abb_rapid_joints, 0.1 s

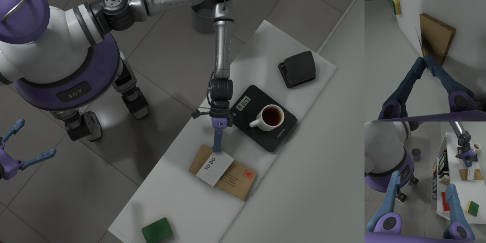R joints 96 40 -54 101 -39 88 -30, 354 -91 359, -34 71 -62, 93 36 -9, 100. L joints 103 79 -117 108 -91 16 -91, 569 367 71, 75 -41 -51, -45 25 -86, 1. Torso joints 264. Camera 640 200 1232, -18 8 -98, 44 90 0
T_ROB_R: MoveAbsJ [95.7,40.4,-54.0,100.9,-39.4,88.3,-29.8], vmax, fine, tool0;
T_ROB_R: g_MoveTo 100.0;
T_ROB_L: MoveAbsJ [102.9,79.2,-117.4,107.6,-91.0,16.1,-91.4], vmax, fine, tool0;
T_ROB_L: g_MoveTo 0.8;
Set_torso [264.4];

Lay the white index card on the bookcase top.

T_ROB_L: MoveAbsJ [103.5,80.0,-116.0,109.0,-92.3,15.7,-89.4], vmax, fine, tool0;
T_ROB_L: g_MoveTo 0.0;
